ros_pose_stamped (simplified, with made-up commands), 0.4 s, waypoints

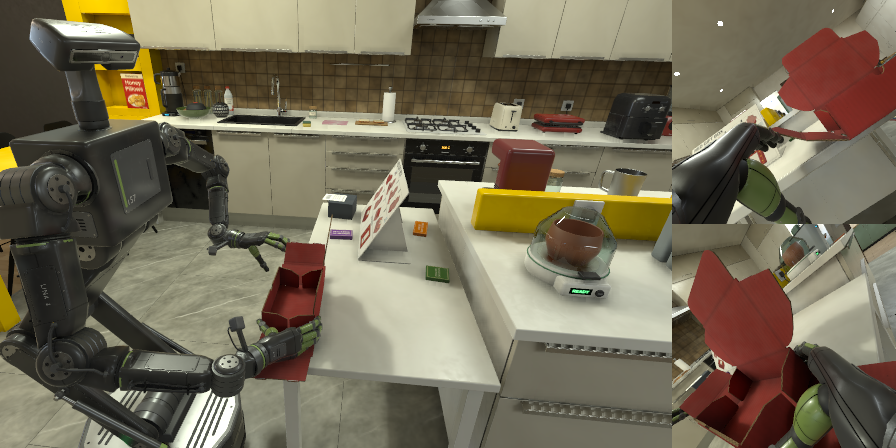R 476 -96 779, -8 97 -21, 100 9 3, 96, tips 15 -27 114, 21 122 113, 4 121 117, -12 121 112, -25 116 93. L 375 215 768, 73 -13 -67, -67 8 -74, 96, tips 15 12 123, 21 -105 124, 4 -106 125, -12 -107 122, -28 -105 102. Base. Camera 630 -802 1394, -5 90 -43, 100 7 2
right_pose: {position: {x: 0.4763, y: -0.0955, z: 0.7787}, orientation: {x: -0.516, y: -0.583, z: -0.432, w: 0.455}}
right_gripper: {position: 0.0960}
right_thumb: {thumb_x: 0.0151, thumb_y: -0.0269, thumb_z: 0.1142}
right_index: {index_x: 0.0211, index_y: 0.1218, index_z: 0.1129}
right_middle: {middle_x: 0.0042, middle_y: 0.1210, middle_z: 0.1168}
right_ring: {ring_x: -0.0118, ring_y: 0.1210, ring_z: 0.1124}
right_little: {little_x: -0.0253, little_y: 0.1161, little_z: 0.0931}
left_pose: {position: {x: 0.3746, y: 0.2153, z: 0.7677}, orientation: {x: -0.599, y: 0.691, z: -0.315, w: 0.255}}
left_gripper: {position: 0.0960}
left_thumb: {thumb_x: 0.0150, thumb_y: 0.0123, thumb_z: 0.1229}
left_index: {index_x: 0.0208, index_y: -0.1046, index_z: 0.1244}
left_middle: {middle_x: 0.0040, middle_y: -0.1062, middle_z: 0.1253}
left_ring: {ring_x: -0.0123, ring_y: -0.1071, ring_z: 0.1217}
left_little: {little_x: -0.0281, little_y: -0.1047, little_z: 0.1020}
base: {forward: 0.0000, left: 0.0000, turn_left: 0.000}

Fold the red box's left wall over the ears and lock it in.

right_pose: {position: {x: 0.4698, y: -0.0910, z: 0.7627}, orientation: {x: -0.521, y: -0.555, z: -0.426, w: 0.489}}
right_thumb: {thumb_x: 0.0155, thumb_y: -0.0127, thumb_z: 0.1208}
right_index: {index_x: 0.0209, index_y: 0.1168, index_z: 0.1152}
right_middle: {middle_x: 0.0040, middle_y: 0.1136, middle_z: 0.1194}
right_ring: {ring_x: -0.0123, ring_y: 0.1199, ring_z: 0.1132}
right_little: {little_x: -0.0279, little_y: 0.1148, little_z: 0.0945}
left_pose: {position: {x: 0.3720, y: 0.1608, z: 0.8107}, orientation: {x: -0.603, y: 0.700, z: -0.297, w: 0.240}}
left_thumb: {thumb_x: 0.0151, thumb_y: 0.0121, thumb_z: 0.1227}
left_index: {index_x: 0.0210, index_y: -0.1061, index_z: 0.1235}
left_middle: {middle_x: 0.0040, middle_y: -0.1065, middle_z: 0.1250}
left_ring: {ring_x: -0.0122, ring_y: -0.1071, ring_z: 0.1218}
left_little: {little_x: -0.0284, little_y: -0.1039, little_z: 0.1029}
base: {forward: 0.0001, left: 0.0000, turn_left: 0.000}
